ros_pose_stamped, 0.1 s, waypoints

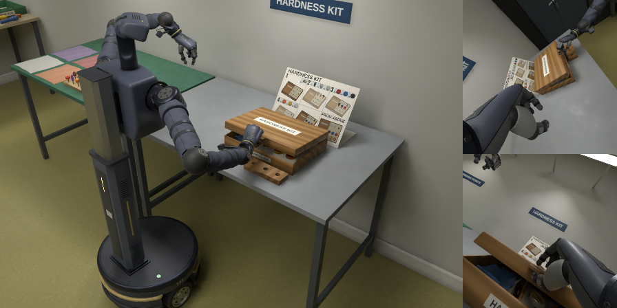R 406 -370 135, 74 37 -56, 53 19 83, 7, tips 15 31 124, 16 63 126, 6 43 75, -10 40 66, -22 39 59. L 425 68 358, 10 4 -99, -37 93 0, 12, tips 15 -28 124, 15 -66 125, 7 -43 74, -10 -40 66, -21 -39 60. Base. Camera -859 -1468 1123, 60 59 -55, 69 -72 -1
right_pose: {position: {x: 0.4065, y: -0.3700, z: 0.1354}, orientation: {x: 0.487, y: 0.737, z: 0.407, w: 0.234}}
right_gripper: {position: 0.0068}
right_thumb: {thumb_x: 0.0152, thumb_y: 0.0312, thumb_z: 0.1243}
right_index: {index_x: 0.0156, index_y: 0.0626, index_z: 0.1259}
right_middle: {middle_x: 0.0063, middle_y: 0.0433, middle_z: 0.0746}
right_ring: {ring_x: -0.0100, ring_y: 0.0400, ring_z: 0.0661}
right_little: {little_x: -0.0217, little_y: 0.0393, little_z: 0.0593}
left_pose: {position: {x: 0.4249, y: 0.0680, z: 0.3581}, orientation: {x: -0.191, y: 0.980, z: 0.009, w: 0.053}}
left_gripper: {position: 0.0122}
left_thumb: {thumb_x: 0.0149, thumb_y: -0.0276, thumb_z: 0.1244}
left_index: {index_x: 0.0151, index_y: -0.0661, index_z: 0.1253}
left_middle: {middle_x: 0.0067, middle_y: -0.0434, middle_z: 0.0741}
left_ring: {ring_x: -0.0099, ring_y: -0.0404, ring_z: 0.0662}
left_little: {little_x: -0.0213, little_y: -0.0386, little_z: 0.0597}
base: {forward: 0.0000, left: 0.0000, turn_left: 0.000}

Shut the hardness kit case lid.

right_pose: {position: {x: 0.4044, y: -0.3691, z: 0.1306}, orientation: {x: 0.489, y: 0.737, z: 0.405, w: 0.231}}
right_gripper: {position: 0.0043}
right_thumb: {thumb_x: 0.0153, thumb_y: 0.0340, thumb_z: 0.1243}
right_index: {index_x: 0.0155, index_y: 0.0626, index_z: 0.1259}
right_ring: {ring_x: -0.0101, ring_y: 0.0401, ring_z: 0.0665}
right_little: {little_x: -0.0211, little_y: 0.0395, little_z: 0.0584}
left_pose: {position: {x: 0.4250, y: 0.0682, z: 0.3582}, orientation: {x: -0.190, y: 0.980, z: 0.007, w: 0.053}}
left_gripper: {position: 0.0127}
left_thumb: {thumb_x: 0.0150, thumb_y: -0.0269, thumb_z: 0.1243}
left_index: {index_x: 0.0152, index_y: -0.0655, index_z: 0.1250}
left_middle: {middle_x: 0.0066, middle_y: -0.0435, middle_z: 0.0734}
left_ring: {ring_x: -0.0099, ring_y: -0.0402, ring_z: 0.0662}
left_little: {little_x: -0.0211, little_y: -0.0386, little_z: 0.0598}
